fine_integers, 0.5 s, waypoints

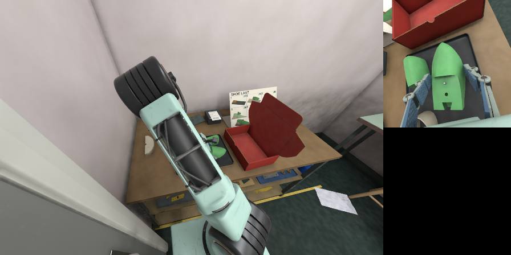R 443 -109 877, 19 -54 -82, -98 -3 -21, 81. Base. Head -13 43. Camera 2 117 1526, 71 -16 -68, -22 -98 0
44267,-10933,87679,19417,-19932,7935,8113,0,0,0,-2204,7505

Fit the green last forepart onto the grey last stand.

53536,-9522,96227,22093,-20107,8193,7176,2,0,0,-2201,7504
